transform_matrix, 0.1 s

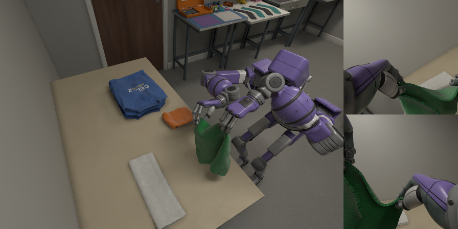R 669 -25 1034, 71 38 -58, 70 -47 54, 0, tips 17 37 126, 19 53 126, 4 50 126, -12 47 122. L 656 105 1135, 40 5 -92, -91 -9 -40, 0, tips 16 -42 123, 21 -57 125, 4 -55 124, -12 -53 122. Base. Camera 1061 418 1697, -34 -60 -73, -88 48 2
right matrix: 0.070 0.696 0.715 0.669 0.792 -0.475 0.384 -0.025 0.607 0.539 -0.584 1.034; gripper: 0.000; thumb: 0.017 0.037 0.126; index: 0.019 0.053 0.126; middle: 0.004 0.050 0.126; ring: -0.012 0.047 0.122
left matrix: 0.099 -0.912 0.399 0.656 -0.995 -0.087 0.048 0.105 -0.009 -0.401 -0.916 1.135; gripper: 0.000; thumb: 0.016 -0.042 0.123; index: 0.021 -0.057 0.125; middle: 0.004 -0.055 0.124; ring: -0.012 -0.053 0.122
base: 0.000 0.000 0.000

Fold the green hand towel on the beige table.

right matrix: 0.030 0.752 0.658 0.665 0.850 -0.365 0.379 -0.034 0.525 0.549 -0.650 1.044; thumb: 0.018 0.066 0.114; index: 0.020 0.039 0.120; middle: 0.005 0.041 0.122
left matrix: -0.014 -0.921 0.390 0.654 -1.000 0.016 0.000 0.105 -0.006 -0.390 -0.921 1.135; thumb: 0.017 -0.058 0.116; index: 0.020 -0.047 0.121; middle: 0.004 -0.052 0.123
